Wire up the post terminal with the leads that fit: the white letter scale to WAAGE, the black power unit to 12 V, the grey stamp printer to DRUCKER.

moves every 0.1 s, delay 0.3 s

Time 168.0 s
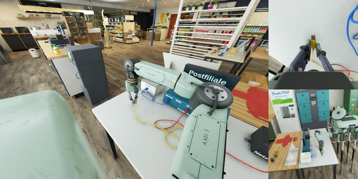C536 R499609361502600492598500521015e564556305

R512472444500527500500e526495466
R521477446500527500500e529498461
R529482449500527500500e530498453
R538486451500527500500
R544489452500527499500
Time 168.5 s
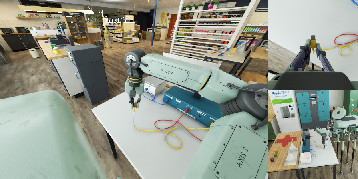C536 R502592335499600497598500480015e577548288

R547493454500524499500
R548496457499519499500e520506429
R548498459499513500500e515512429
R548500461499508500500e512520433
R548503463499504499500e503515430
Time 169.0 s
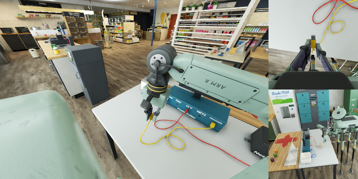C536 R521586310499600501579501438015e592548258

R549504464e492505422
R548503464e481499420
R548504465e474498425
R544504468e474501438
R537503473e477502454
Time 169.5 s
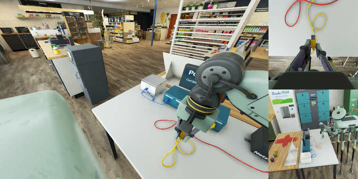C536 R546586290500600500569500428015e595555220

R528502480e480499467
R518501488e487499481
R509500494e494500492
Re499500498
hold
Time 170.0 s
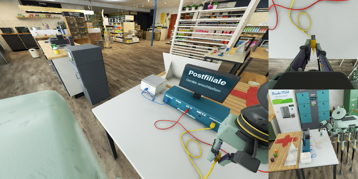C536 R566588275500600500569500428015e583556191

hold
hold
B500497500
B499492500
B498486500
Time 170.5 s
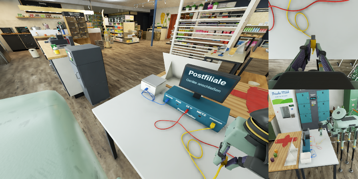C536 R568588274500600500569500428015e582556189

B497480500
B497474500
B497469501
B497466501
B496463501
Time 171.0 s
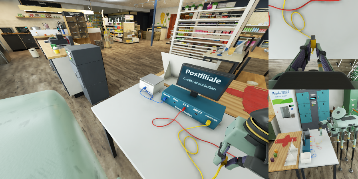C536 R568588274500600500569500428015e582556189

B495460500
B495457500
B495456500
B496455501
B496457501
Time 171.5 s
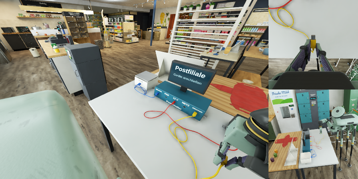C536 R568588274500600500569500428015e581555191

B495457501
B495460500
B496463500
B497467500
R500501501 B497471501
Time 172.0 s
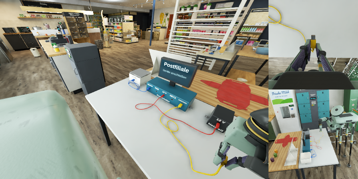C536 R568588274500600500569500428015e581556191

B497475501
R500500500 B498481500
B499487500
B499493500
hold
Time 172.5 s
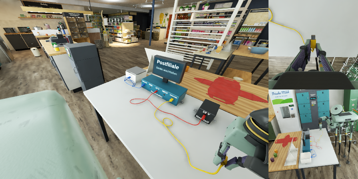C536 R568588274500600500569500428015e581556190

hold
hold
hold
hold
hold
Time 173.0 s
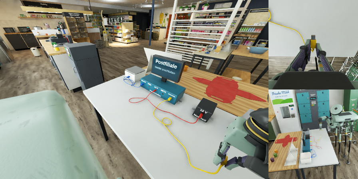C536 R568588274500600500569500428015e582556189

R505504500
R511509501e496498495
R522516502e492495492
R532520502e496502494
R541520502
R550518503
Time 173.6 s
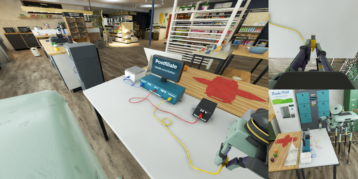C536 R570590274500600500569500428015e582556189

R555512504e508510505
R558507504e502493506
R559505504e503491509
R557507504500501498500e508499513
R553512505e512508515
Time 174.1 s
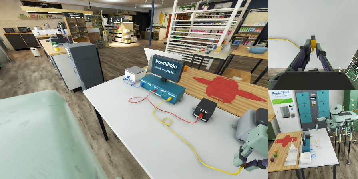C536 R592599275499600500569501428015e583560188

R548515507e513510516
R539515510e513510517
R530512512e511506517
R522509513
R516506513
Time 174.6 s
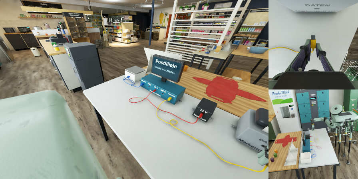C536 R622605278499600500569500427015e588561195

R510504509
R506503506
R503501503
hold
hold
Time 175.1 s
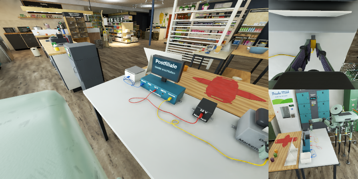C536 R631609284500600500569500427015e593563203

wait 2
R500500501
R500501502501500500500
R501501503
R501501504502501499500
R502500505
R503500505
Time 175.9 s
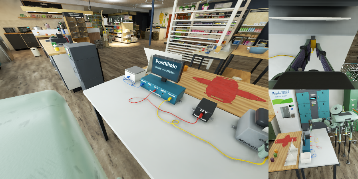C536 R631609285500600500569500427015e593563204

R504500504
R503500504
R504500503
R504500504
R505500504
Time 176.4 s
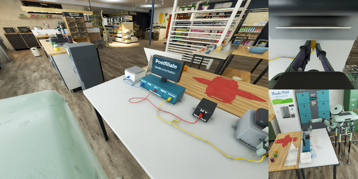C536 R633609287501600502568501427015e594564205

R505500505
R505500505
R505500506
R506500506
R507500507
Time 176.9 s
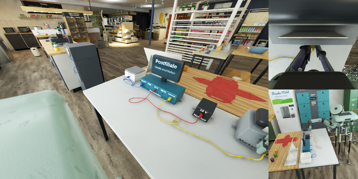C536 R634610288501600501568501427015e595564208

R507500506
R508500508
R501501501500500500500
R500501501501500498500
hold
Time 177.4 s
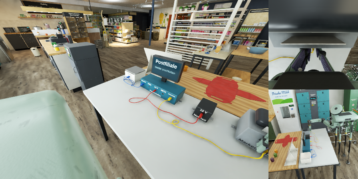C536 R635609290500600501568500427015e596564210

hold
hold
R501500502501500500500
hold
R500500501502500499500
R499500500
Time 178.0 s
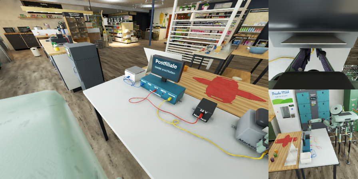C536 R635610289501600501568500427015e595564209

hold
R499499500500500500500
hold
hold
R499499500500500500513
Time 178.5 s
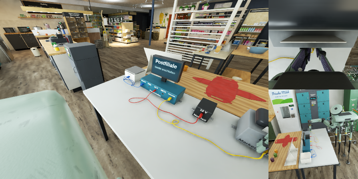C536 R635610289502600502568501427015e595564208

hold
hold
hold
hold
hold
R500500500500500500496
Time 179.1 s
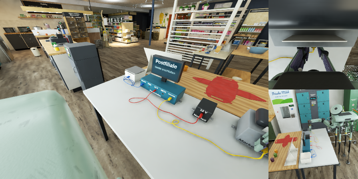C536 R635609289502600502568500427028e595564208

R500498500
R500495500500500500487
R500490500499500501500
R499486499499500501489
R496483498499500501500
R493480494
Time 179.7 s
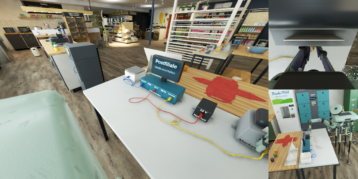C536 R635608289502600502568500427020e595564208

R489481490499500500503
R486485486499500500514
R481487482
R475488477500500501517
R470489472
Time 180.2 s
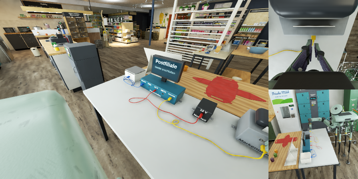C536 R632600287500600500568500427007e593559208

R468489470
R468490470
R470492473
R478495479
R487497488e490497488
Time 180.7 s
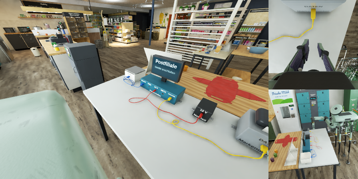C536 R617593273501600500568500427028e586557194

R494499494
hold
hold
hold
hold
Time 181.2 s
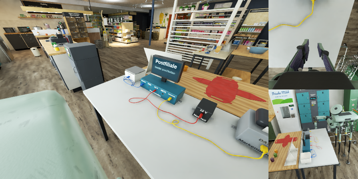C536 R609591266500600500568500427028e579556185

hold
hold
hold
hold
hold
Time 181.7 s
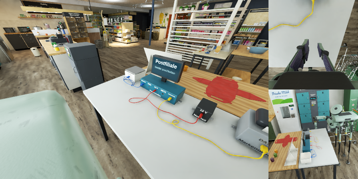C536 R609591266500600500568500427028e579556185

hold
hold
hold
hold
hold
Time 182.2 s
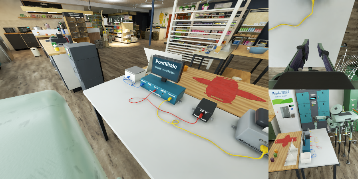C536 R609591266500600500568500427028e579556185

done
